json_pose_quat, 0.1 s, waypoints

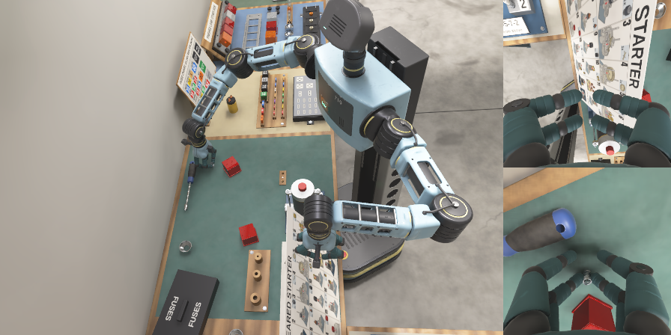R 542 -315 800, 0 0 -100, -75 -66 0, 27, tips 18 -22 131, 19 21 131, -19 12 129, -19 -12 130. L 402 377 1080, 0 0 -100, 81 -59 0, 11, tips 19 14 109, 19 -14 109, -19 -13 109, -19 13 109. Base. Camera 622 779 2124, -14 -59 -80, -89 43 -16
{"right": {"position": [0.542, -0.315, 0.800], "rotation": [0.000, -0.912, 0.411, -0.001], "gripper": 0.027, "thumb": [0.018, -0.022, 0.131], "index": [0.019, 0.021, 0.131], "middle": [-0.019, 0.012, 0.129], "ring": [-0.019, -0.012, 0.130]}, "left": {"position": [0.402, 0.377, 1.080], "rotation": [0.000, -0.892, -0.453, 0.000], "gripper": 0.011, "thumb": [0.019, 0.014, 0.109], "index": [0.019, -0.014, 0.109], "middle": [-0.019, -0.013, 0.109], "ring": [-0.019, 0.013, 0.109]}, "base": [0.000, 0.000, 0.000]}

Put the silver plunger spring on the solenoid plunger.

{"right": {"rotation": [0.001, -0.912, 0.411, -0.003], "middle": [-0.019, -0.010, 0.118], "ring": [-0.019, 0.010, 0.118]}, "left": {"position": [0.402, 0.378, 1.080], "rotation": [-0.003, -0.893, -0.450, -0.001], "gripper": 0.012, "middle": [-0.019, -0.012, 0.108]}}
